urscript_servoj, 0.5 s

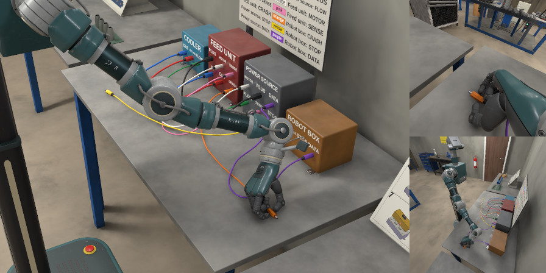R joints 40 23 6 29 -24 -93 156, 470 -547 -4, 10 -40 -91, -97 -23 -1, 12, tips 17 28 106, 17 66 108, 6 43 74, -10 41 66, -21 39 60. Torso joints 809. Base. Camera -196 -1412 989, 39 73 -57, 88 -48 0
servoj([0.6955, 0.4099, 0.0973, 0.5076, -0.4175, -1.6193, 2.7217])
rq_move(224)
set_thumb([0.017, 0.028, 0.106])
set_index([0.017, 0.066, 0.108])
set_middle([0.006, 0.043, 0.074])
set_ring([-0.010, 0.041, 0.066])
set_little([-0.021, 0.039, 0.060])
set_torso([0.809])
set_base([0.000, 0.000, 0.0000])

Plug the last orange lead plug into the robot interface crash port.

servoj([0.6977, 0.4096, 0.0966, 0.5005, -0.4175, -1.6157, 2.7234])
rq_move(248)
set_thumb([0.017, 0.033, 0.106])
set_index([0.019, 0.057, 0.108])
set_middle([0.006, 0.044, 0.073])
set_little([-0.021, 0.039, 0.059])
